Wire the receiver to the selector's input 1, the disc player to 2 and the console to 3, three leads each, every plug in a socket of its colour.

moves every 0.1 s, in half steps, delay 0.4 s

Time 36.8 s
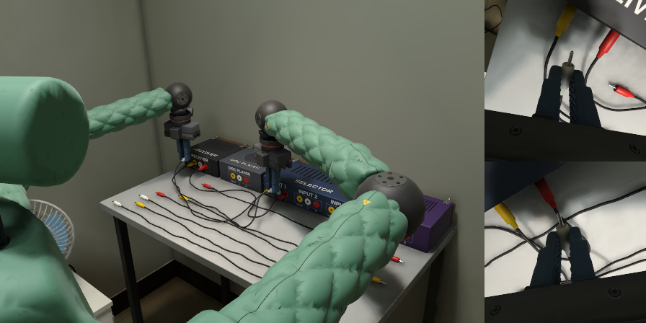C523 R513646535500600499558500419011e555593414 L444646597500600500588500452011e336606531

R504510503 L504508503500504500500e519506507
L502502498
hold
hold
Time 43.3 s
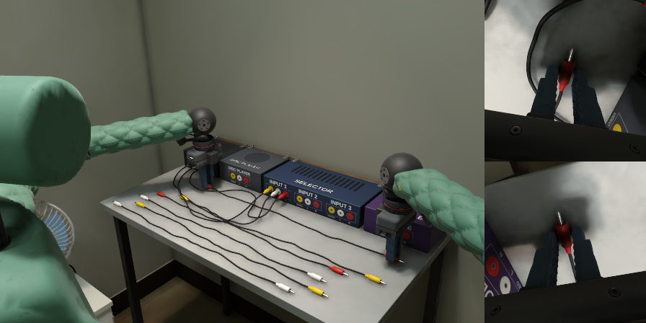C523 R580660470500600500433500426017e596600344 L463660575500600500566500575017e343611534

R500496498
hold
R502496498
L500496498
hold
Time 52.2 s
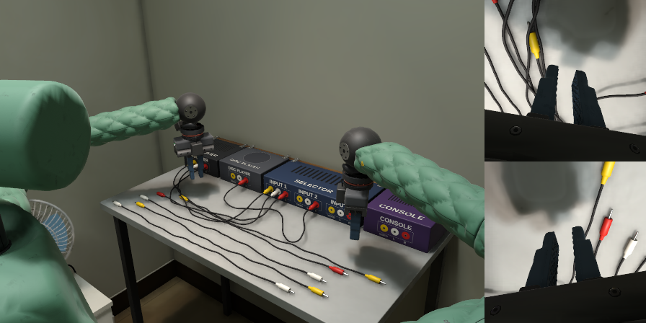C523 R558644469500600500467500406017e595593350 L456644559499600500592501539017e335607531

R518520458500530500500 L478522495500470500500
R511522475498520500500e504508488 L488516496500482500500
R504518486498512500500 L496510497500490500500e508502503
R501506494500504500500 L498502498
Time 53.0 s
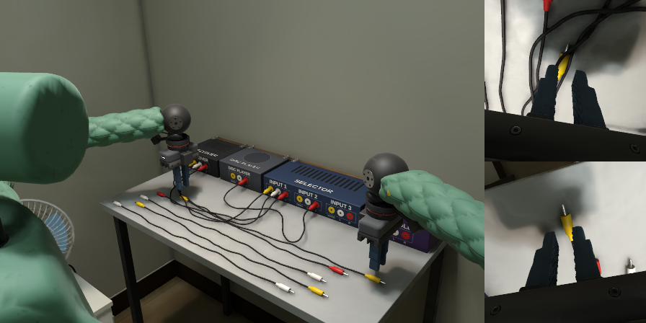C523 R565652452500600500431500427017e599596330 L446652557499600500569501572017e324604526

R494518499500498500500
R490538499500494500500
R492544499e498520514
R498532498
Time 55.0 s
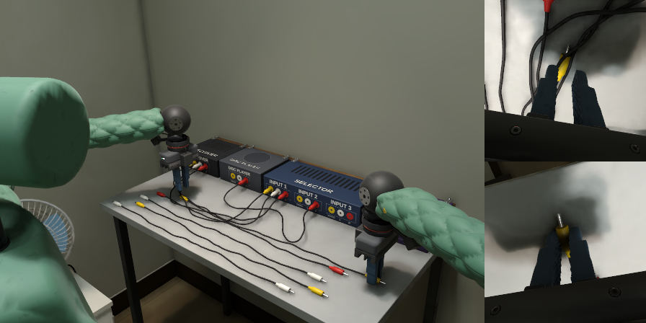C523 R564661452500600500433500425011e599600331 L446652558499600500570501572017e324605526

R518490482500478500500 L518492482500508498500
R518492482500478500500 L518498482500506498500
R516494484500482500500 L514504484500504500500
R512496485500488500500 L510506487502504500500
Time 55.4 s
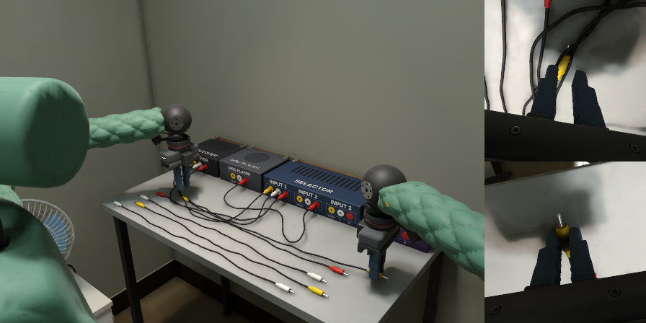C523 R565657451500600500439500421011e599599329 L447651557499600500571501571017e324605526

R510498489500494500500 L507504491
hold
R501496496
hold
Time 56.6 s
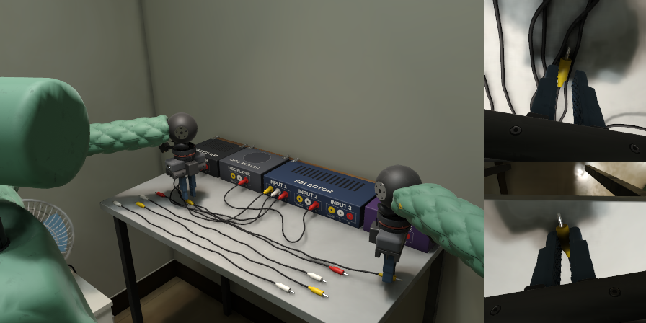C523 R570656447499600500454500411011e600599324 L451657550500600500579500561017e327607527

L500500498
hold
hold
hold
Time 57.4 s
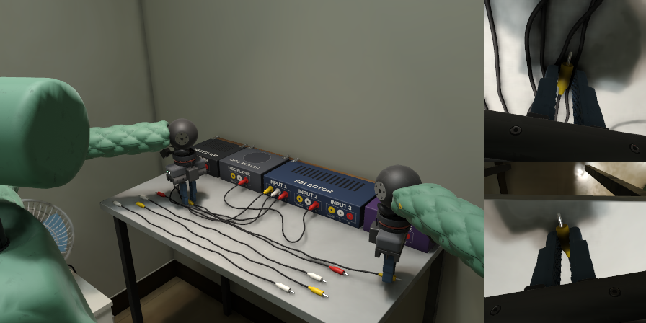C523 R570656447499600500454500411011e600599324 L451660550500600499579500561017e326607527

hold
hold
hold
hold
hold
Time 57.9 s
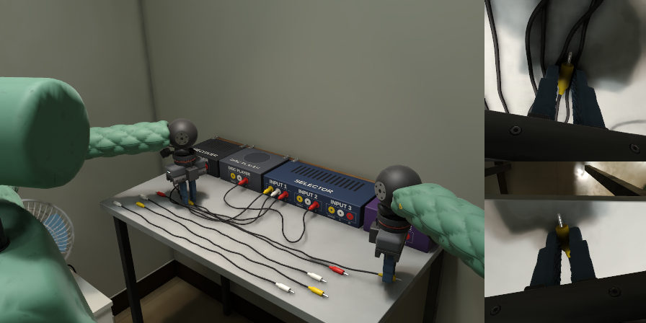C523 R570656447499600500454500411011e600599324 L451660550500600499579500561011e326607527

L500500498500500500515
L500500498500500500503
hold
hold
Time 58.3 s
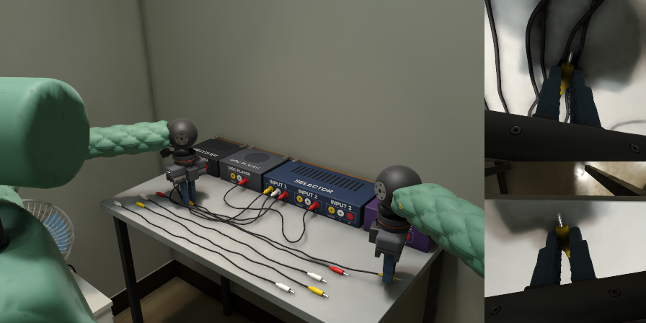C523 R570656447499600500454500411011e600599324 L451660550500600499579500561011e326607527

hold
hold
hold
L500496498502500500486
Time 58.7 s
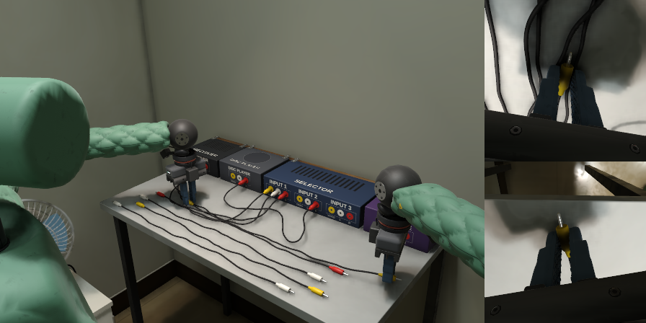C523 R570656447499600500454500411011e600599324 L451660550500600499579501561014e326608527

hold
hold
hold
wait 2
L498484498
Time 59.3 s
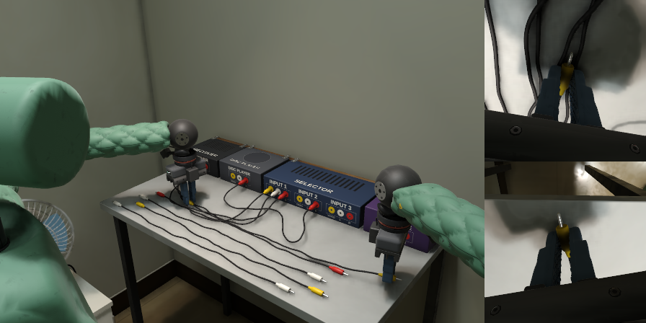C523 R570656447499600500454500411011e600599324 L451660550500600500579500561011e327608527

R500494500500498500500 L500470500500502500500
R506478515500488500500 L513456512500512500500
R510458534500476498500 L525446524500524500500
R507448557500468498500 L536438535500534500500
R494448576500466500500 L541438540500536500500
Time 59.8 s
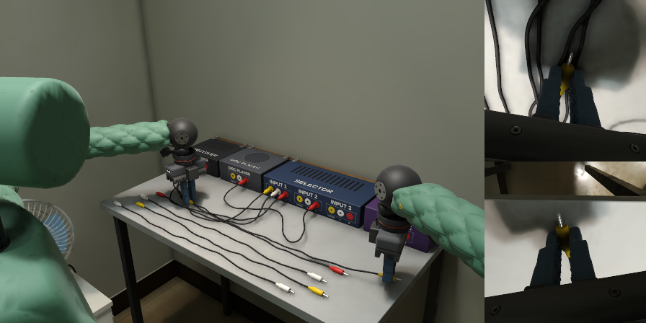C523 R570656447499600500454500411011e600599324 L451659550500600500579500561011e326607527

R479456584500466500500e481480594 L539448538500536500500e563496525
R468462587502464500500e476480602 L536460533502538500500
R459474583502464500500 L529472524502538500500
R451482582502464500500 L526478518500536500500
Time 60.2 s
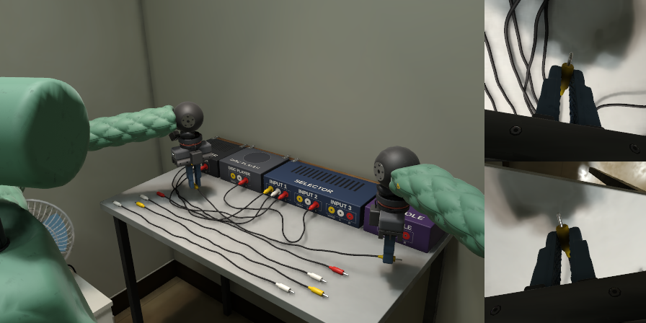C523 R571648456500600500471500404011e599595331 L457648556500600499589500545011e332607530

R443486583502464498500 L524484517500536500500
R441492579502466498500 L520490513502536498500
R439496581500464500500 L519494511502538498500
R439498577500464500500 L515496510500538500500e527502508
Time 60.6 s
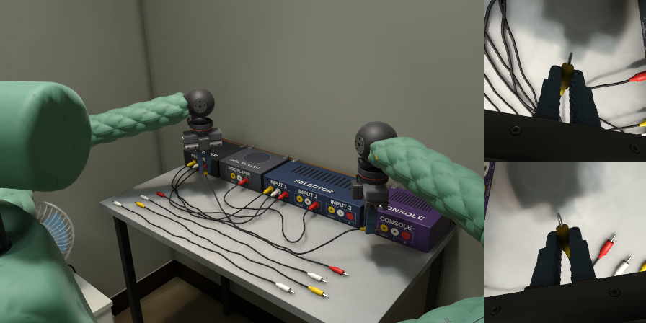C523 R564641475499600500497499400011e595591350 L464641563500600499598501519011e342607534

R435502576502466500500 L515500508500538500500e529500508
R436504574502466500500 L515502506500536500500
R436510574502464500500 L513508506502536500500
R438512574502464500500 L513512506502536500500
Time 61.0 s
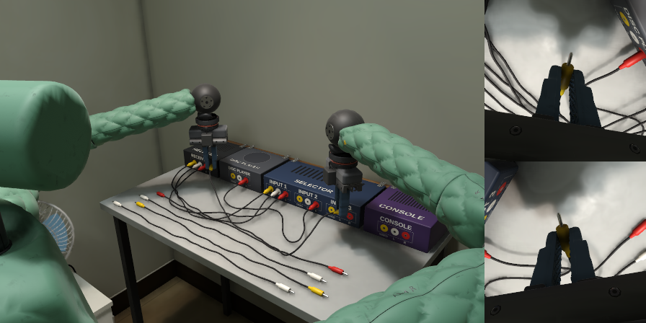C523 R551640493500600499523499403011e587591369 L468640567500600500600500491011e347608536

R438518572500466500500 L515516508500536500500
R442524571500466500500 L517522508500538500500
R455534565502464500500 L519532511500538500500
R471540555502466498500 L517540512500534500500
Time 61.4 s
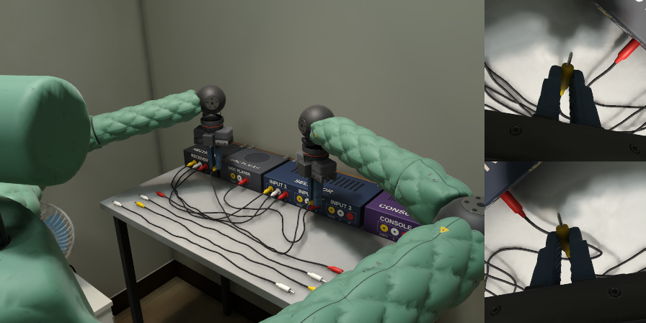C523 R538642510500600500548500412011e578591387 L471642569500600500593500464011e351607536

R489538537502478498500 L517538512500522500500
R499532522502488500500 L513532510502512498500
R505518507 L507516505
L502502500
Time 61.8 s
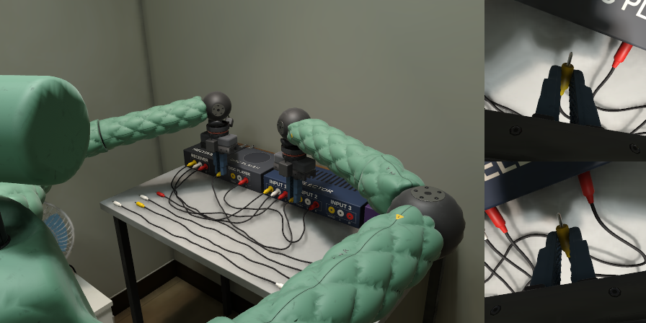C523 R527649525500600499569500428011e566594403 L475648572499600499580500440011e354610537

L500496498500500500500
R500496498
hold
hold
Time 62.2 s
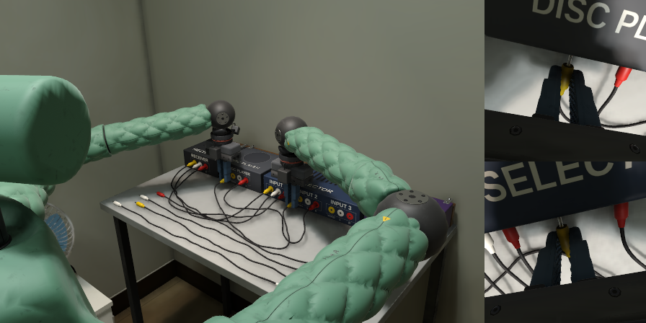C523 R526655530500600500575500434011e562598407 L477654574500600500575500434011e357612538

hold
hold
hold
hold
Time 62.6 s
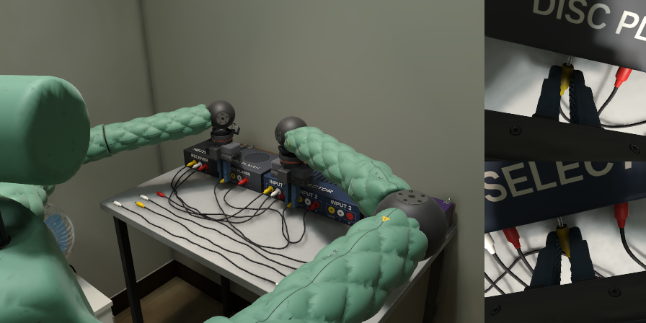C523 R526655530500600500575500434011e562598407 L477654574500600500575500434011e357612538

R504496501 L504496503
R507496505 L507496507
R513496510 L513496512e526500505
R514496514 L514496514
R518496517 L518494517
R520496519 L518496518
R515496512 L514496514
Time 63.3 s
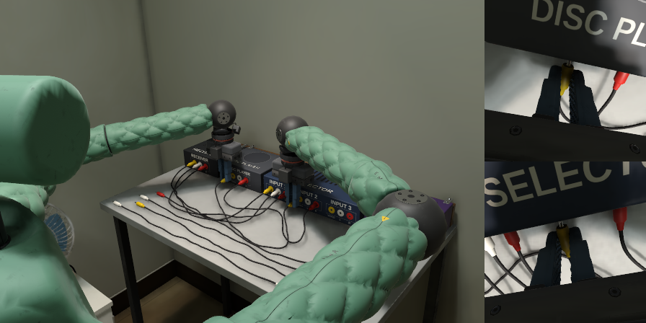C523 R527655531500600500575500434011e561598408 L478654575500600500575500434011e358612538

L507496507
R504496501 L502496500
R501496496 L498496498
L499496496
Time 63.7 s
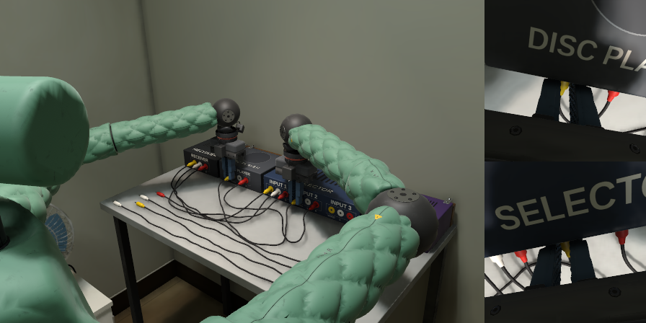C523 R530655534499600499575500434011e559599410 L481654578499600499575500434011e362612539

R501496496 L499496496
hold
hold
hold
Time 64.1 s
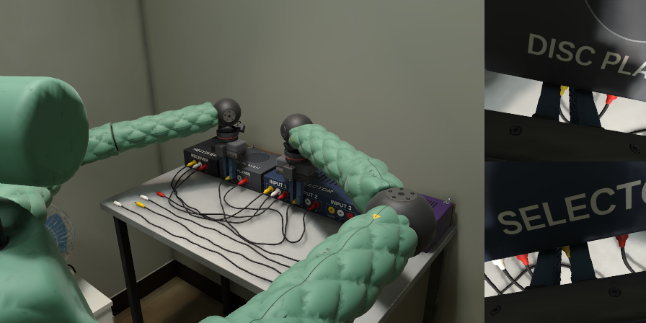C523 R530655534499600500575500434011e559598410 L481654578499600499575500434011e362612539

hold
L499496496
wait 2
R501496496500500498515 L497496496500502500514
R501496496500500498506 L497496496500502500506
hold
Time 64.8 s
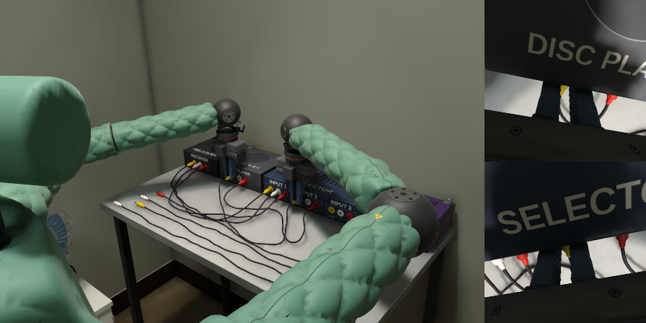C523 R530655534499600500575500434011e559598410 L481654578500600500575500434011e362612539

hold
R497488494 L497488494
R491472489 L493472489
R488462480500508500500 L486462486500492500500
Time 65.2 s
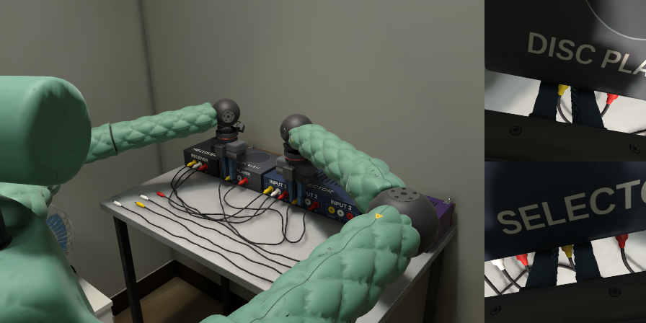C523 R530655534500600500575500434020e559598410 L481654578500600500574500433021e361612539

R490462470500520500500 L478462483500480500500
R494468457500530500500 L466466481500470502500
R495472443500534500500 L456472482500466502500
R499476433500538502500 L446476481500464500500
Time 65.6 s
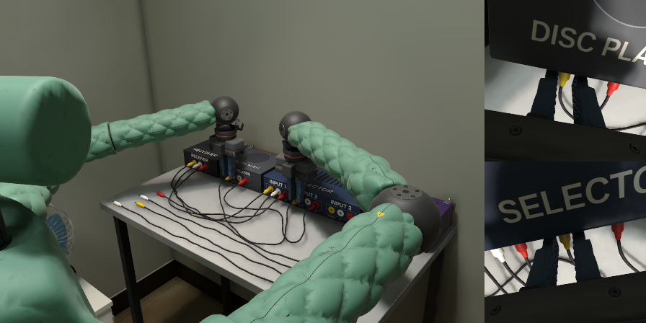C523 R529652533500600500575500433017e560597409 L480651577500600500575500434017e360611538

R502480428500540502500 L440480480500462500500
R502486428500538500500 L442484482500462500500
R504490428500538500500 L442490484498462500500
R506492428498538502500 L439492486498462500500
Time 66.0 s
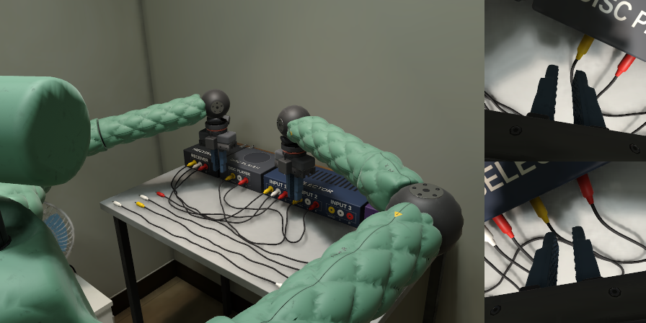C523 R528646523501600500558500418017e565593403 L472645573499600500588501452017e354609537

R506494428498538502500 L440492484500462500500
R506494428500538500500 L440494484500462500500
R506496428500538500500 L439496486500462500500
R505498430500538500500 L439496486500462500500
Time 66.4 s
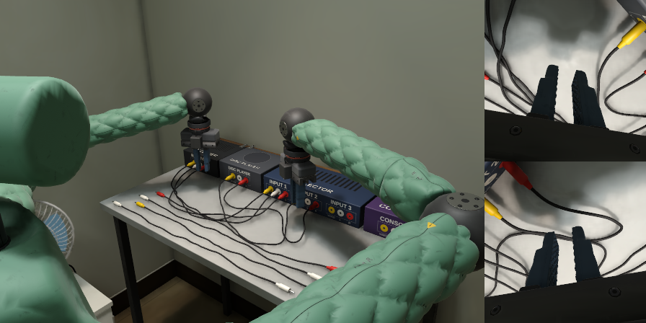C523 R528643508500600501532500405017e575592392 L459643570500600500598500478017e342608534

R507500430498538502500 L439498486500464500500
R507500428498538502500 L441500486500464500500
R507502428500538500500 L439502486500462500500
R506504428500538500500 L439504486498462500500
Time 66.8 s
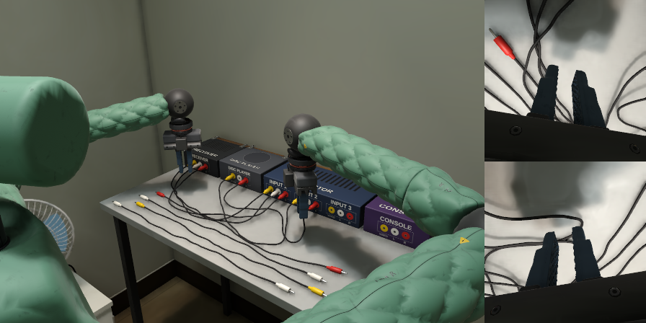C523 R530643493500600500504500400017e582591379 L446643567500600500600500507017e329605528

R506506428500538500500 L439506486498462500500
R507508430500538500500e518506452 L441508488500462502500
R509512431498538502500e519504448 L441512488500462502500
R509516435498538502500 L445516487500464500500
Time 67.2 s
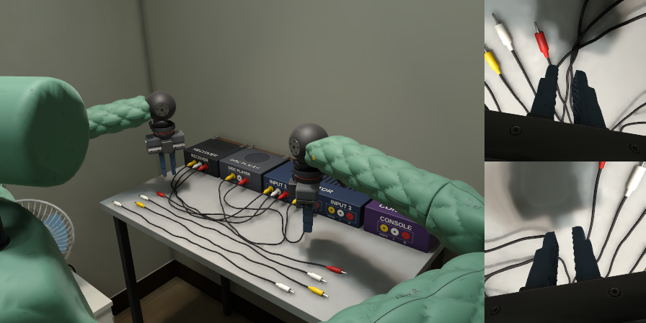C523 R531644478500600500476501403017e588591367 L433644565500600500594500534017e317603522

R506520442500536500500 L451520489500466500500
R504520456500530500500 L465520491500472500500
R504522472500520500500 L478520495500480500500
R502516486500510500500 L490516497500488500500
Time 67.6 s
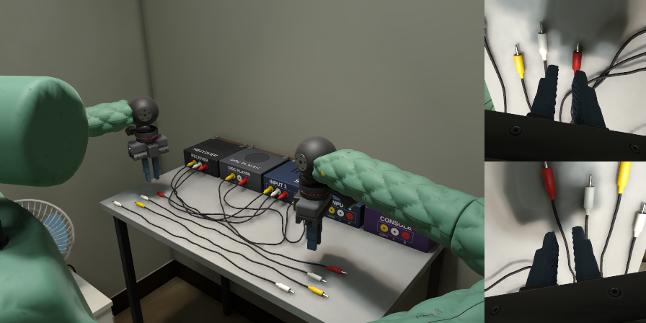C523 R533646464500600500449500414017e593592354 L421647563500600499581500559017e306599515

R501506494
hold
hold
hold
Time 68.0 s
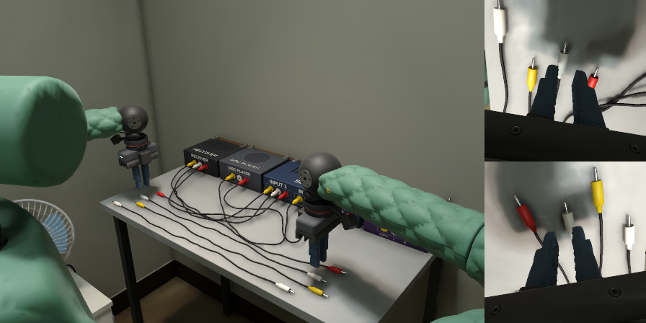C523 R534651456500600500434500425017e596594346 L414651561500600500568500573017e299596509

hold
L502496500
hold
L500496498
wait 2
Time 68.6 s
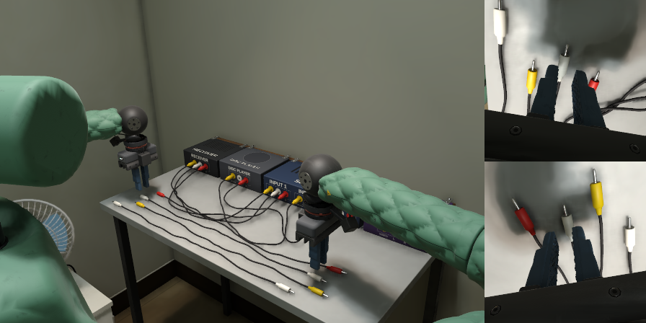C523 R534652456500600500433500426017e596595346 L414652561500600499568500574017e299596509

R495518495 L501516490502498500500
R489538494 L502536486502496500500e505510507
R490544497 L502540488e507514509
R496534497 L501530494500498500500
R500518498 L499516496
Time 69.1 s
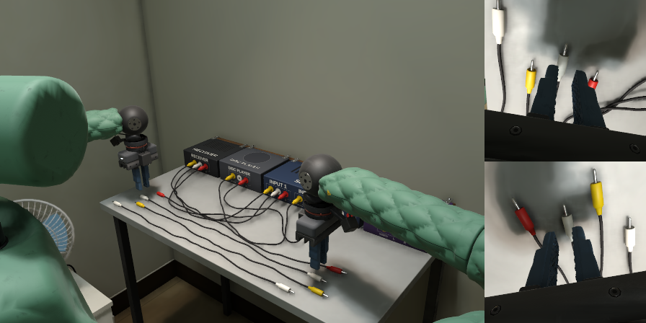C523 R534652456500600500433500426017e596595346 L414652562500600499568500574017e299596509

hold
hold
L500496498
R498498498500500500483 L500496498500500500483
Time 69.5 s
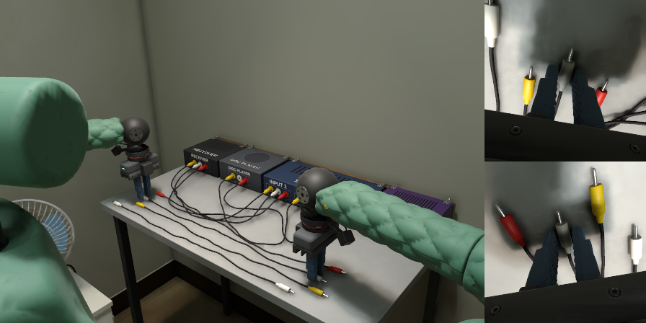C523 R532660456500600500433500426017e596599346 L415660560500600500566500575017e299597509

hold
L500496498
hold
R501496496 L500494498
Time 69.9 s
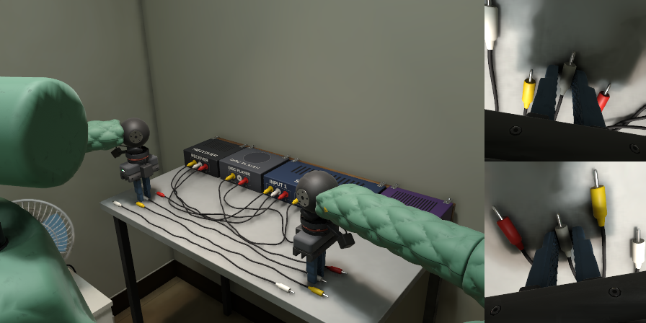C523 R532661456500600500433500426017e596600346 L414661560500600500566500575017e299597509

R501484496 L500484498
R502472500 L502472500500502500500
R509466511500488500500 L511466508500512500500
R519464525500474500500 L524462519500526500500
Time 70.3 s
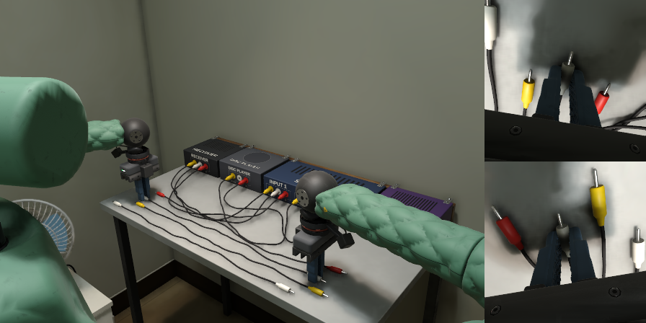C523 R532661456500600500433500426011e596600347 L414661560500600500566500575011e299597509

R525462538500466500500 L536460529502534500500
R528460546500464500500 L544460532502536500500
R527460552500462500500e486478543 L550460533500538500500
R525462554502462500500e484480546 L553462529500538500500
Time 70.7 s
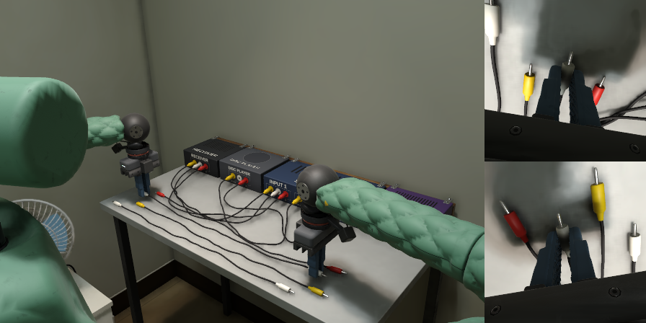C523 R533657456500600500436500423011e596598347 L415657561500600500569500573011e300598510

R520464559502462500500e483492550 L557464526502538500500
R516470559500464500500e480500556 L560468522502538500500
R509474566500462498500e475492563 L566470517500540500500
R505480567502462498500e473500565 L567480511500538500500
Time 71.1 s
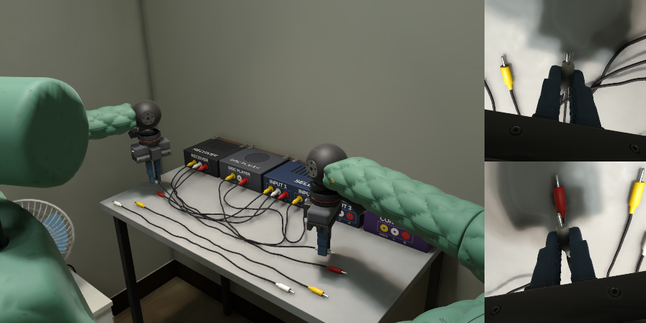C523 R539649466500600499458499409011e594594353 L425649568500600500585500552011e309601517

R499480570502460498500e468500572 L570480507500538500500
R491486565502462500500e466500572 L568484501502538500500
R483490566500462500500e464504574 L571488493502540498500e568510531
R481492566502462500500 L570492487500538498500
